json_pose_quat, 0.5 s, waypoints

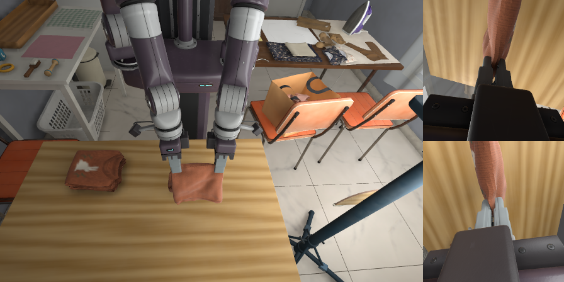R 431 -27 980, 21 9 -97, 98 4 22, 7. L 435 98 981, 23 -6 -97, -97 4 -23, 9. Base. Camera 774 10 1528, -62 10 -78, 7 99 8
{"right": {"position": [0.431, -0.027, 0.980], "rotation": [0.045, 0.685, 0.719, 0.108], "gripper": 0.007}, "left": {"position": [0.435, 0.098, 0.981], "rotation": [0.063, -0.685, 0.719, -0.100], "gripper": 0.009}, "base": [0.000, 0.000, 0.000]}

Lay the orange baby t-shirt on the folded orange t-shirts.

{"right": {"position": [0.305, 0.053, 1.008], "rotation": [0.012, 0.869, 0.491, 0.057], "gripper": 0.004}, "left": {"position": [0.374, 0.158, 1.009], "rotation": [-0.012, -0.465, 0.883, -0.057], "gripper": 0.008}}
